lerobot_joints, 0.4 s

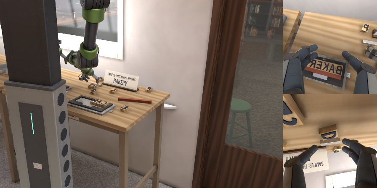R joints -41 19 63 -46 -95 -22, 574 29 59, 59 -3 -81, 19 98 9, 63, tips 0 -41 145, 12 40 147, -12 40 147. L joints 15 -1 111 43 -92 64, 558 254 184, 57 4 -82, -10 -99 -12, 64, tips 0 41 145, 12 -40 147, -12 -40 147. Torso joints 790. Base. Camera -1246 -790 795, 89 23 -39, 26 -97 3
{"right_j1.pos": -41.1, "right_j2.pos": 19.4, "right_j3.pos": 62.9, "right_j4.pos": -45.6, "right_j5.pos": -94.9, "right_j6.pos": -22.1, "right_grip.pos": 50, "right_thumb_x.pos": 0.0, "right_thumb_y.pos": -40.8, "right_thumb_z.pos": 145.3, "right_index_x.pos": 11.5, "right_index_y.pos": 39.6, "right_index_z.pos": 146.5, "right_middle_x.pos": -11.5, "right_middle_y.pos": 39.8, "right_middle_z.pos": 146.9, "left_j1.pos": 14.6, "left_j2.pos": -1.1, "left_j3.pos": 111.0, "left_j4.pos": 42.8, "left_j5.pos": -92.2, "left_j6.pos": 63.6, "left_grip.pos": 50, "left_thumb_x.pos": 0.0, "left_thumb_y.pos": 40.8, "left_thumb_z.pos": 145.2, "left_index_x.pos": 11.5, "left_index_y.pos": -39.7, "left_index_z.pos": 146.5, "left_middle_x.pos": -11.5, "left_middle_y.pos": -39.9, "left_middle_z.pos": 146.6, "t1.pos": 789.6, "forward.pos": 0.0, "left.pos": 0.0, "turn_left.pos": 0.0}

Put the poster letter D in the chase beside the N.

{"right_j1.pos": -41.1, "right_j2.pos": 19.9, "right_j3.pos": 61.6, "right_j4.pos": -45.7, "right_j5.pos": -94.5, "right_j6.pos": -21.7, "right_grip.pos": 51, "right_thumb_x.pos": 0.0, "right_thumb_y.pos": -41.1, "right_thumb_z.pos": 145.3, "right_index_x.pos": 11.5, "right_index_y.pos": 39.7, "right_index_z.pos": 146.5, "right_middle_x.pos": -11.5, "right_middle_y.pos": 40.2, "right_middle_z.pos": 146.9, "left_j1.pos": 14.7, "left_j2.pos": -1.0, "left_j3.pos": 110.9, "left_j4.pos": 42.9, "left_j5.pos": -92.2, "left_j6.pos": 63.6, "left_grip.pos": 51, "left_thumb_x.pos": 0.0, "left_thumb_y.pos": 41.1, "left_thumb_z.pos": 145.3, "left_index_x.pos": 11.5, "left_index_y.pos": -40.0, "left_index_z.pos": 146.5, "left_middle_x.pos": -11.5, "left_middle_y.pos": -40.3, "left_middle_z.pos": 146.7, "t1.pos": 789.6, "forward.pos": 0.0, "left.pos": 0.0, "turn_left.pos": 0.0}
